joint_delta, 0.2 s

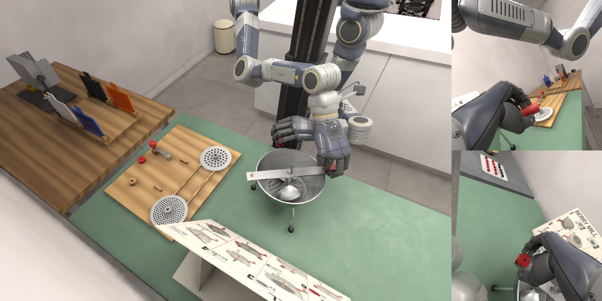R joints -41 68 -35 49 24 -73 16, 446 323 173, 0 0 -100, 62 79 0, 33, tips 14 23 125, 24 70 125, 6 71 125, -10 41 65, -21 39 60. L joints 78 -3 -45 108 84 -96 -59, 388 136 143, 22 -71 -66, -51 49 -70, 17, tips 16 -31 124, 21 -63 125, 4 -63 125, -13 -63 122, -28 -61 109. Torso joints 654. Base. Camera 916 357 710, -49 -43 -76, -60 80 -5

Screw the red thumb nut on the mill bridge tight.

R499500500500499499502494t501506499i500496500m500496500r500500501l500500500 L501498501500498500500485t501489497i499507498m500503499r500502499l501502500 B500500500
